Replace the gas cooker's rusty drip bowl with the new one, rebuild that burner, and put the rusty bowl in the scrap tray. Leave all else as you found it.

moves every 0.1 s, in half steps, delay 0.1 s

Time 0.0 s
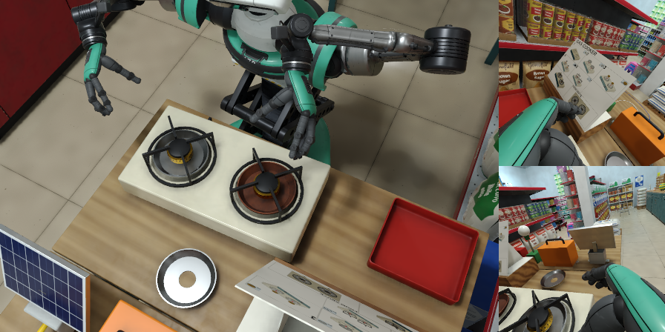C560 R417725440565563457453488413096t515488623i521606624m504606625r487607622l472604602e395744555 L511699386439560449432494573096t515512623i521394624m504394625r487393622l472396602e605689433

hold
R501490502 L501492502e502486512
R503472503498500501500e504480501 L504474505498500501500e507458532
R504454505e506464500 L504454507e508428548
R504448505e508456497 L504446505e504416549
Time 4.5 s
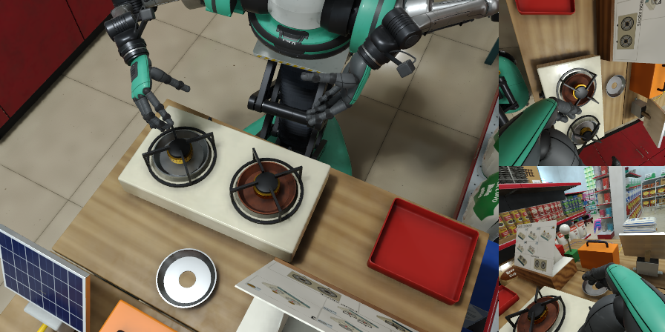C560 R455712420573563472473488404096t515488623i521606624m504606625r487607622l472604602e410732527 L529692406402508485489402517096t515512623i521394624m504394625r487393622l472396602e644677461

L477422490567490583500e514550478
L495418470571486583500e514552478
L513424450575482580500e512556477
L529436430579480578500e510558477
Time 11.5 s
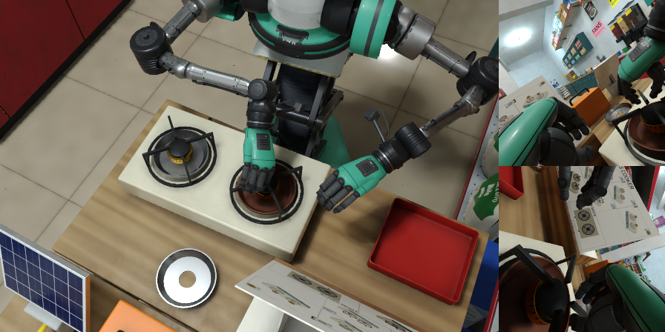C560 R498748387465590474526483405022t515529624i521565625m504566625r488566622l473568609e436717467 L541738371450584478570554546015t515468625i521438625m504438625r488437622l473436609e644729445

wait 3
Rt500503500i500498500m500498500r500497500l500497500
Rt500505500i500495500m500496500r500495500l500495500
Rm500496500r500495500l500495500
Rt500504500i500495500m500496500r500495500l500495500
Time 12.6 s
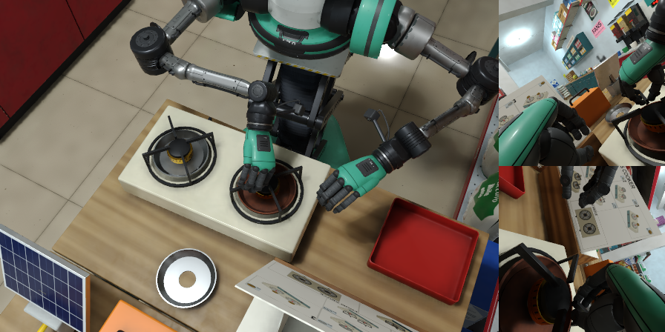C560 R498749387465590474526483405007t515536624i521557626m504559625r488557622l472559609e436717467 L541738371450584478570554546015t515468625i521438625m504438625r488437622l473436609e644729445

Rt500501500i500497500m500500499l500496500
Rt502517493i499492496m500497497r500497499
Rt504533483i499484492m500493496r501496498
Rt507542474i498478488m501489495r501494497
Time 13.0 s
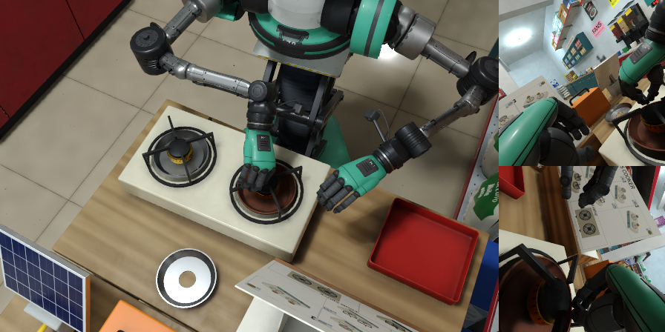C560 R498749387465590474526483405003t515537625i521554626m504557624r487553623l472554609e436717467 L541738371450584478570554546015t515468625i521438625m504438625r488437622l473436609e644729446

R500496500t506540475r501492496
R500484500t506539476i496477488m501488495l500499500
R500466500r502492496
R500448500m500489495
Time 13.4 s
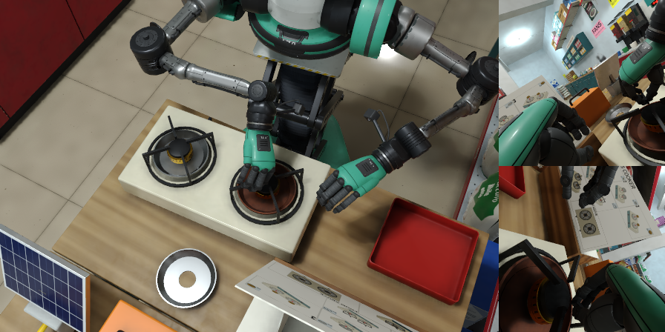C560 R498748387465590474526483405000t516540623i522554625m505556624r487552622l472553609e436717467 L541738371450584478570554546015t515468625i521438625m504438625r488437622l473436609e644729445

R500436500i497475487r501495498e504478496
R500428500i497473485r500499499
R500428500
R502438502
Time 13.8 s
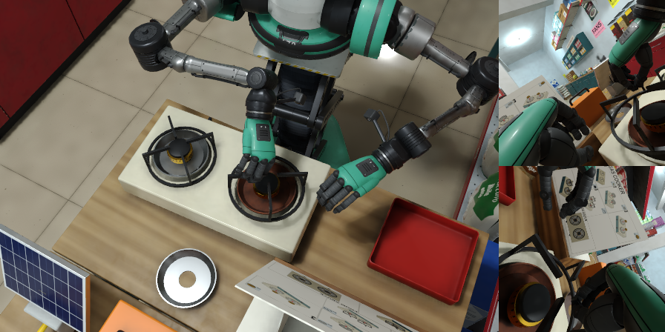C560 R498736387465590474526483405000t518541623i521556626m504555624r488548620l472552609e437712466 L541738371450584478570554546015t515468625i521438625m504438625r488437622l473436609e644729445

R500456502
R500476500t503537477r500499500 L500500502
hold
hold
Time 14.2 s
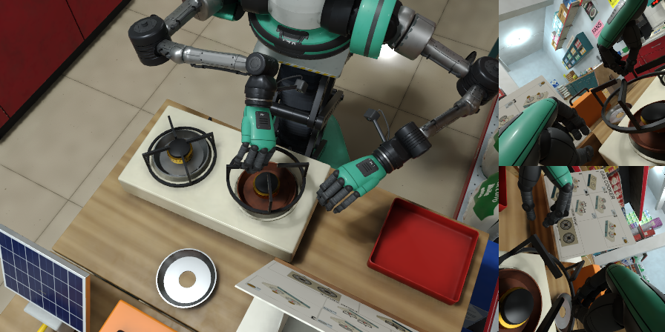C560 R498726387465590474526483405000t517541623i521556626m504555624r488549620l472552609e438707465 L541738371450584478570554546015t515468625i521438625m504438625r488437622l473436609e644729446

R500498502
hold
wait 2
R498498502
Rt502537477i498472485
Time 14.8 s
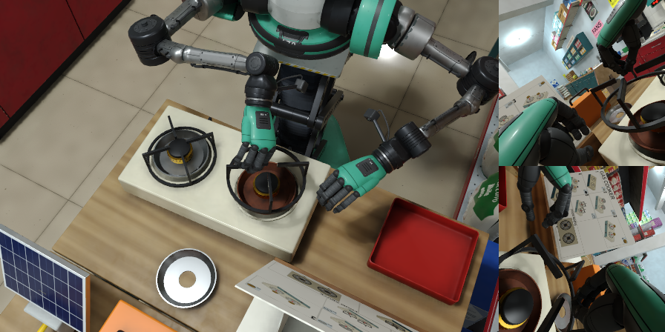C560 R498726387465590474526483405000t517541623i521556626m504555624r488549620l472552609e438707465 L541738371450584478570554546015t515468625i521438625m504438625r488437622l473436609e644729446

hold
hold
R481496488500506498500
R457494473500512498500
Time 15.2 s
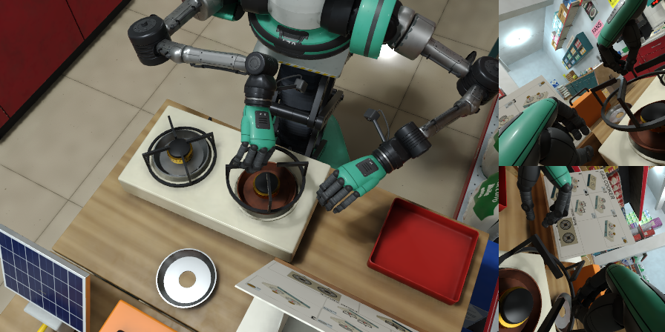C560 R498726387465590474526483405000t517541623i520556626m504555624r488549620l472552609e438707465 L541738371450584478570554546015t515468625i521438625m504438625r488437622l473436609e644729446

R431494455500518498500
R417494445500520498500
R409496440500522496500
R407500440500524496500
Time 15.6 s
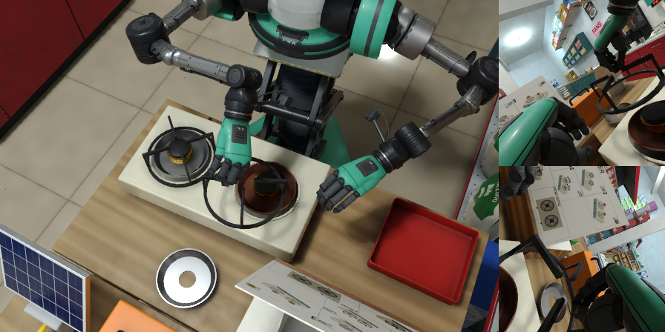C560 R482726377463591479513483402000t517541623i520556626m504555624r488549620l472552609e436707466 L541738371450584478570554546015t515468625i521438625m504438625r488437622l473436609e644729446

R403508444500524498500e502510498
R402516450500524498500t502537478i498471484r500499500
R399524461500522498500
R398528469498520498500
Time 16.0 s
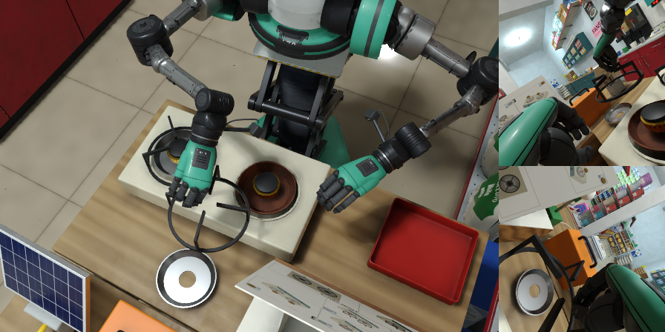C560 R462728366463592487495484401000t516541623i521556626m504555624r488549621l472552609e437708466 L541738371450584478570554546015t515468625i521438625m504438625r488437622l473436609e644729446

R397534479498518498500
R398540485498516498500
R399544493500514498500
R401548499500512498500
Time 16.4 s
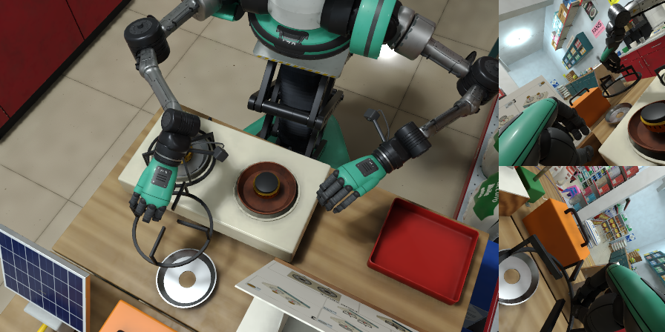C560 R440737362462592491482483403000t516541623i522556626m504555624r488549621l472552609e434711468 L541738371450584478570554546015t515468625i521438625m504438625r488437622l473436609e644729446

R402548503500510500500
R402552509498508500500
R405554512498506498500
R409558516500506498500
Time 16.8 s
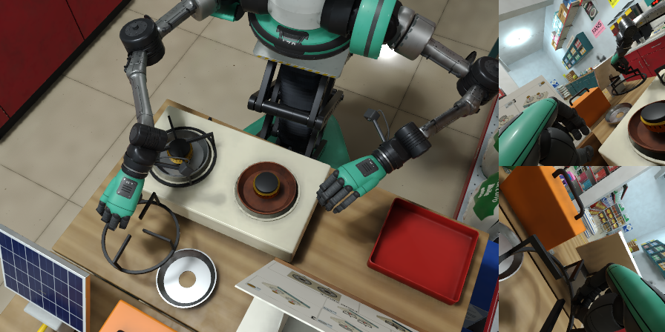C560 R419748363462592494475483405000t516541623i522555626m504555624r488550621l472552609e430715472 L541738371450584478570554546015t515468625i521438625m504438625r488437622l473436609e644729446

R419556515t501537478
R433554515
R461548510
R485540506
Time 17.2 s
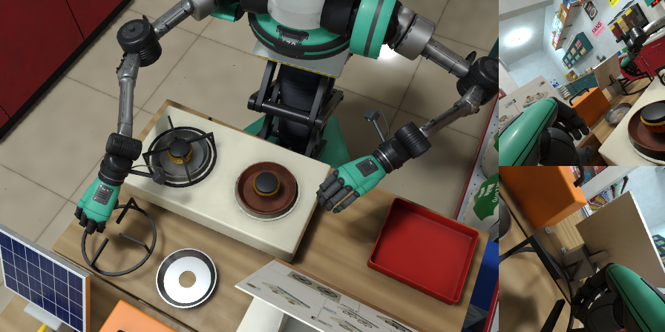C560 R403760366463593495473484405000t516541623i522555626m504555624r488550621l472552609e426719476 L541738371450584478570554546015t515468625i521438625m504438625r488437622l473436609e644729446

R500522500
R502506500
hold
R502498502
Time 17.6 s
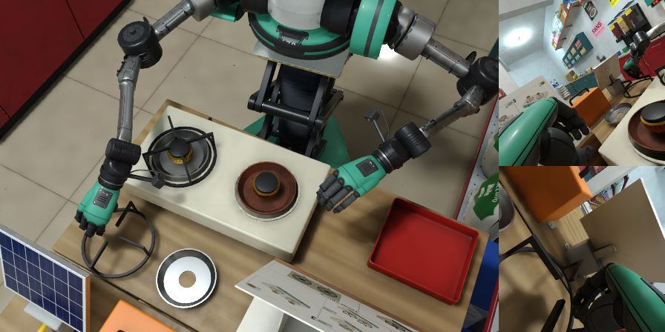C560 R402765366463593495473484405000t516541623i522555626m504555624r488550621l472552609e426722477 L541738371450584478570554546015t515468625i521438625m504438625r488437622l473436609e644729446

R502500502
R502510502498500502500
R504522502496500504500
R502526502
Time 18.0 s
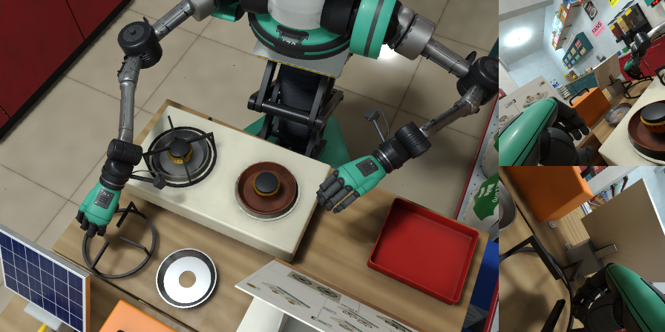C560 R402766366461592494473482405000t516541623i522555626m504555624r487550621l472552609e426722477 L541738371450584478570554546015t515468625i521438625m504438625r488437622l473436609e644729446

R502520502
R502510502
R502502502
Rt501536479i497470483
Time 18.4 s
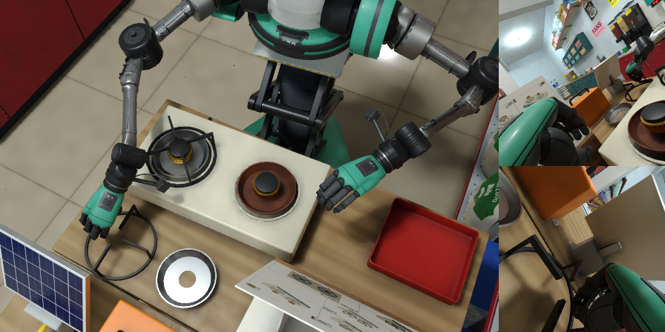C560 R402770367460592493473481405000t516541623i522556626m504555624r487550621l472552609e426724478 L541738371450584478570554546015t515468625i521438625m504438625r488437622l473436609e644729446

hold
Rt500528485i498477488m500492496
Rt499510496i499492497m500497499r500499500
Rt500499500i500501500m500501500r500501500l500501500
Rt500499500i501501500r500502500l500502500
Rt500499500i501502500m500502500r500503500l500503500
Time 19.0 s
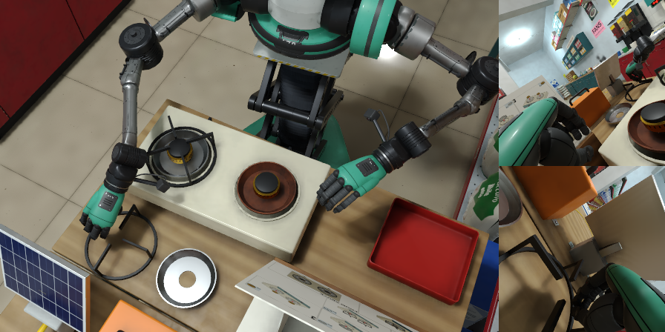C560 R403770367460592493474481405003t516539623i521557626m504557625r487550621l472553609e426724478 L541738371450584478570554546015t515468625i521438625m504438625r488437622l473436609e644729446

R500502500t500498500i500502500m500502500r500503500l500503500
Rt500494500i500505500m500505500r500508501l500507500
Rt500494500i500504499m500505500r500508500l500507500
Rt499495501i500502499m500502500r500510500l500507500
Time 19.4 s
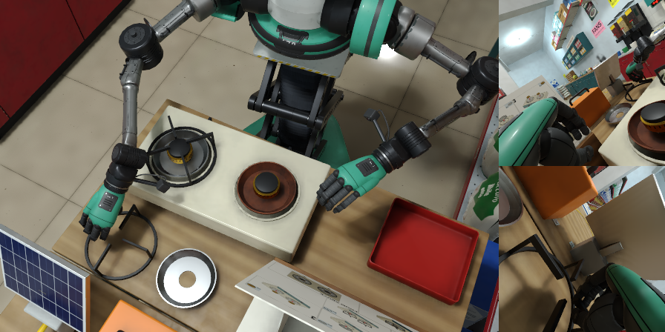C560 R403770367461592493473482405008t516537623i521560626m504559625r487554621l472557609e426724478 L541738371450584478570554546015t515468625i521438625m504438625r488437622l473436609e644729446

Rr500505500
R500494500r500502501
R500476500l500501500
R504456502
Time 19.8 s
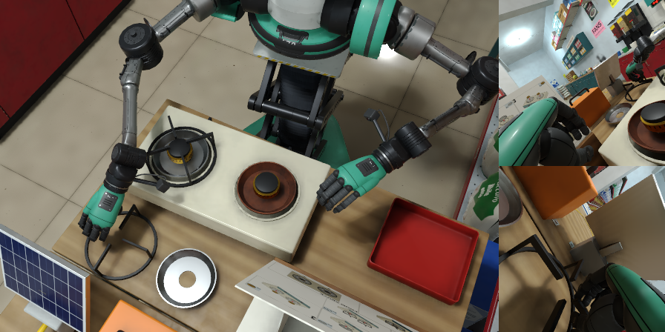C560 R403770367461592493473482405016t515532624i522562625m504561625r487563622l472564609e426724478 L541738371450584478570554546015t515468625i521438625m504438625r488437622l473436609e644729446

R525448505499500494500
R549452511500498486500e491492509
R574456516500496480500
R591458518500496478500
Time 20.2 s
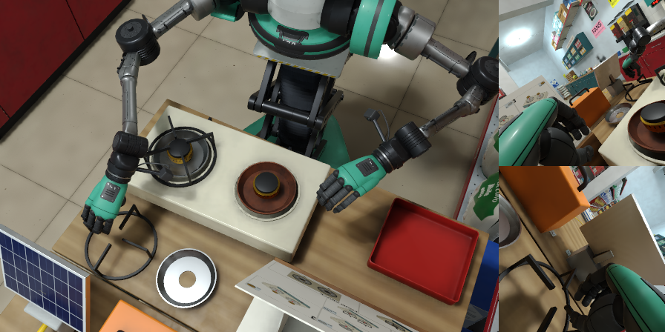C560 R410760368467594492474483405015t515532624i522562625m504561625r487562622l472564609e424721479 L541738371450584478570554546015t515468625i521438625m504438625r488437622l473436609e644729446

R599458519499496476500
R601462519501496474500
R601464521501494472500
R601466521501494470500
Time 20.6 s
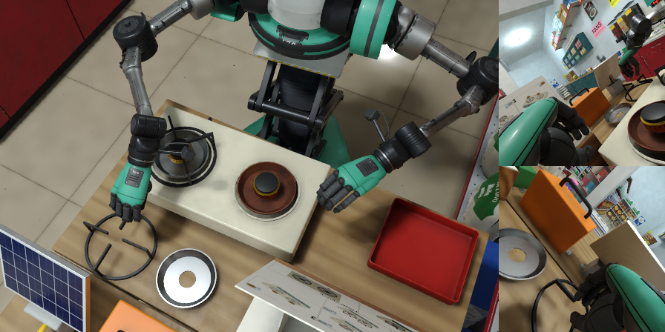C560 R431752372484598491474487404015t515532624i522562625m504561625r487562622l472564609e423720481 L541738371450584478570554546015t515468625i521438625m504438625r488437622l473436609e644729446

R601468523500494468500
R601472523500494466500
R601476525500494464500
R602478527500492464500
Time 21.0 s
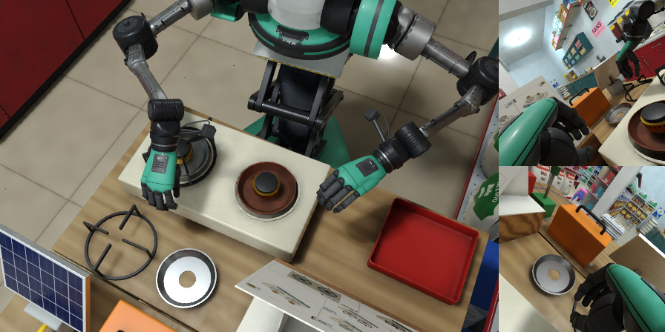C560 R454745376507599490476492403015t515532624i522562625m504561625r487562622l472564609e423720481 L541738371450584478570554546015t515468625i521438625m504438625r488437622l473436609e644729446

R602484529500492462500
R602490531498492462500
R602496533498492464500
R602500533500492468500
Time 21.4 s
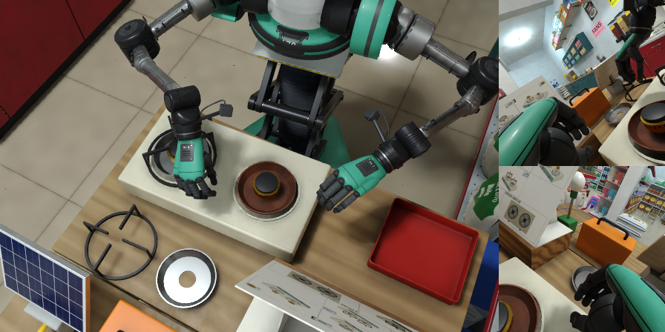C560 R474742381531595490479496402015t515532624i521562625m504561625r487562622l472564609e423723481 L541738371450584478570554546015t515468625i521438625m504438625r488437622l473436609e644729446

R600504533501494472500
R592506532500496478500
R573508526500498484500
R552504516499498488500
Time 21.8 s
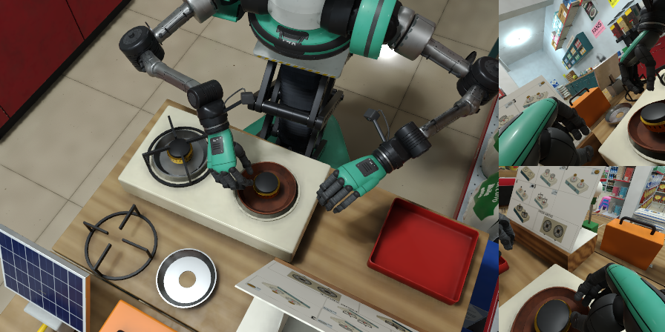C560 R497743389550586491483500401015t515532624i521562625m504561625r487562622l472564609e425729480 L541738371450584478570554546015t515468625i521438625m504438625r488437622l473436609e644729446

R525502507499498494500
R508500503
hold
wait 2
Rt500496501i500506502m500503501r500499499
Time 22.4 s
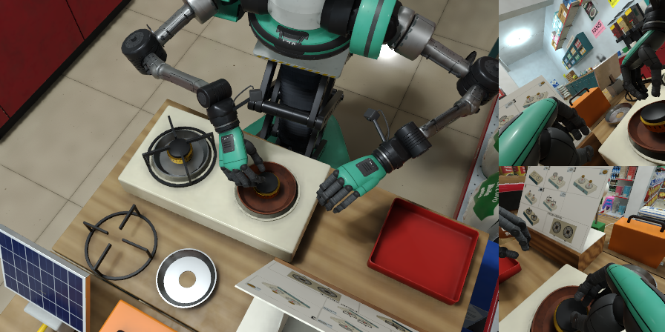C560 R502743390554584491484500401015t515532624i521562625m504561625r487562622l472564609e426731479 L541738371450584478570554546015t515468625i521438625m504438625r488437622l473436609e644729446

Rt500483502i501520503m500514503r501490492l501495498
Rt500468501i502534501m501530503r502477474l505481487
Rt500463498i502535497m502533501r502480458l507475470
Rt500472496i501523496m502530497r502489459l505482461
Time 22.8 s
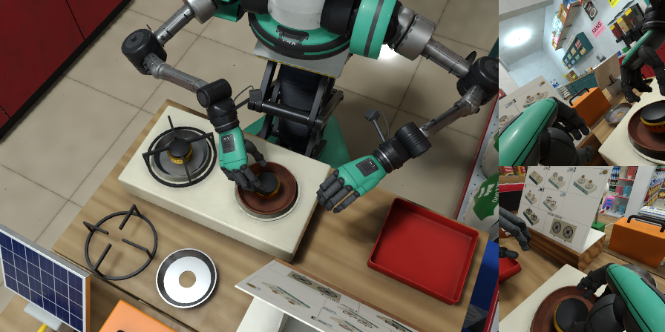C560 R502743390554584491484500401063t515509627i523590628m505583628r489544603l476550601e426731479 L541738371450584478570554546015t515468625i521438625m504438625r488437622l473436609e644729446

Rr500499475l501494466
Rr500501490l500499484
Rr500500497l500501493
Rr500500498l500501497
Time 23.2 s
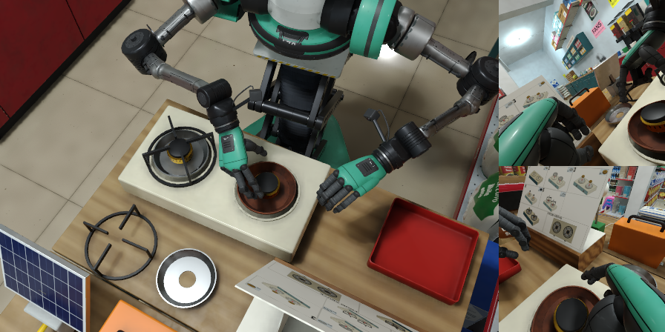C560 R502743390554584491484500401096t515488623i524605624m506606625r490539569l479539561e426731479 L541738371450584478570554546015t515468625i521438625m504438625r488437622l473436609e644729446

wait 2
Rr500501499
hold
Rr500501499
R500502500t500509502i500495501m500497500
R508516499i500493501m500494500
R516534498i500493500
R518544498i500497500m500494500
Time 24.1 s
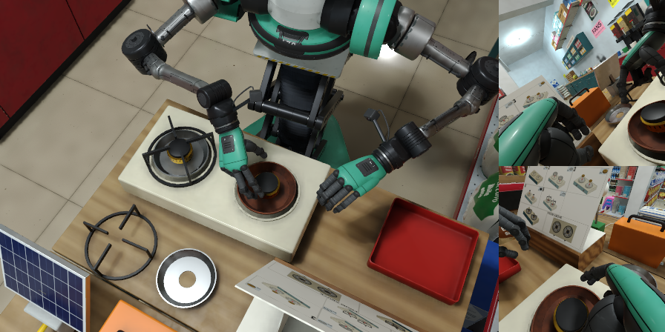C560 R503745390554584491484500401093t515494624i524600625m506603625r490540567l478539560e426731479 L541738371450584478570554546015t515468625i521438625m504438625r488437622l473436609e644729446

R514544498t500506501i500498501m500497501r500500499
R508538499t501500500i500500501m500498500
R504530500t500499500i501500500
R502520500i500500499
